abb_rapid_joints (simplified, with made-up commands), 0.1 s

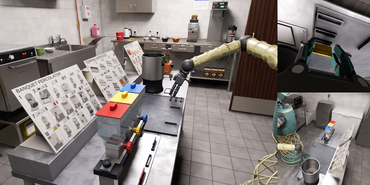R joints 131 81 34 115 -107 -56 -137, 660 -532 70, 37 -3 -93, 9 100 0, 59. Torso joints 616. Base. Camera 642 829 614, 19 -91 -38, -98 -21 0
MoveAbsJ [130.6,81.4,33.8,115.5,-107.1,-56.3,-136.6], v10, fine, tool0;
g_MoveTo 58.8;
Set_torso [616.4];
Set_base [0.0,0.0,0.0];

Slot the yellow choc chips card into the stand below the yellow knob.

MoveAbsJ [130.7,79.3,34.0,117.0,-107.3,-56.5,-133.4], v150, fine, tool0;
g_MoveTo 48.0;
Set_base [0.0,0.1,0.0];
